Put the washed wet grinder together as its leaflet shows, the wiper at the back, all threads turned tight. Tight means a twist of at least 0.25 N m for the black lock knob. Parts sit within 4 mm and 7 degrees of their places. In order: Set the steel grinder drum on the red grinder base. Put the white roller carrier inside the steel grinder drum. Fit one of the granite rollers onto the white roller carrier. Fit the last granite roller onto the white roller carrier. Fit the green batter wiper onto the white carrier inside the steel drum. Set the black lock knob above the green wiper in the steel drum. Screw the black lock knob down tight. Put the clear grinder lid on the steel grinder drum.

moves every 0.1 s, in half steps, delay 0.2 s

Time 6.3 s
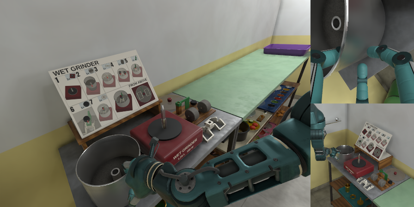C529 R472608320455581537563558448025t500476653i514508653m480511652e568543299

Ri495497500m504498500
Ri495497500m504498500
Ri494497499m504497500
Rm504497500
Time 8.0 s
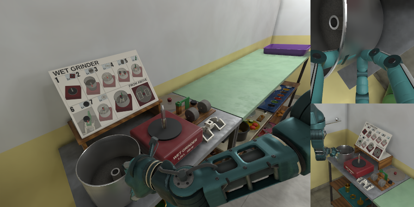C529 R473609320457583536564556447005t500480650i505503652m495503650e568543299

R502476498
R500462500510500514500
R500444502508500511500
R502432500508500511500
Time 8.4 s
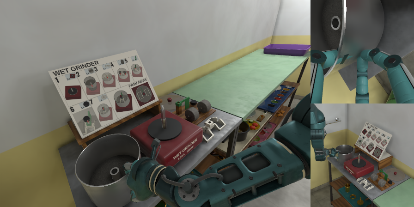C529 R472608320453579539562561450005t500479651i505503652m496503650e570544299

R509420497508500511500
R511434496
hold
Rm533481467
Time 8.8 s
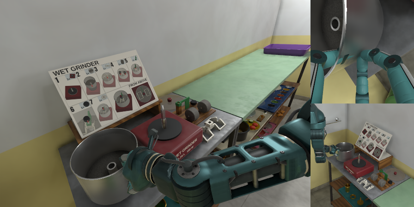C529 R472597320454581538563559449004t500480651i505503652m496502649e574546299

hold
hold
R508464501508500513500
R512440502508500511500
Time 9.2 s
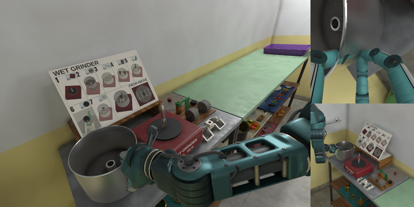C529 R472597320454580538562559449004t500480651i505503652m496502649e574546299

R519412509506500511500
R525392518506500511500
R539384535507502509500
R547384546507502509500
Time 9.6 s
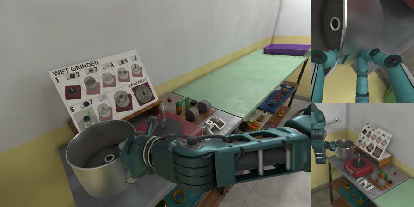C529 R474585322455582535564557448004t500480651i505503652m496502649e578548301

R556388554507504509500
R560392556
R562394557510504512500
R562398557510504514500
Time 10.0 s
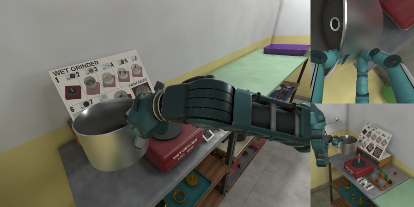C529 R484566332459584534565554446004t500480651i505503652m496502649e582550304

R567408560512506514500
R577424563512506514500
R588444567512506514500
R594464568512508516500
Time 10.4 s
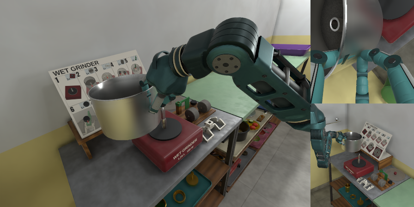C529 R497551344460584536564554445004t500480651i505503652m496502649e585551308

R591482562512508516500
R579494551512506512500
R559498536509506510500
R537498522507504507500
